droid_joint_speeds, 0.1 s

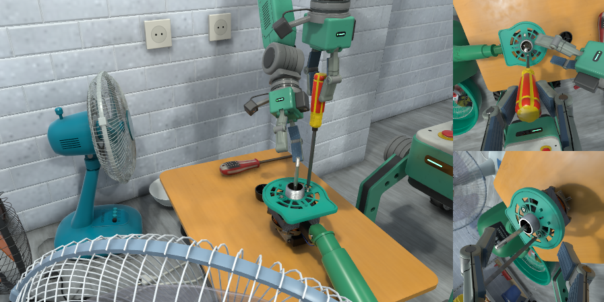R joints 75 38 56 95 47 5 146, 495 -142 410, 29 64 -71, -73 -33 -60, 80. L joints 100 -11 56 73 113 60 71, 482 -87 559, 0 0 -100, -6 -100 0, 24. Torso joints 38. Base. Camera 936 429 788, -40 -79 -46, -89 46 0

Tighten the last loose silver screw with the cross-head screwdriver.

[0.00, 0.01, 0.00, 0.01, 0.00, 0.01, 0.00, 0.31, -0.11, 0.05, 0.17, -0.05, -0.15, 0.18, -2.25, 1.00, -0.003, 0.000, 0.000, 0.00]
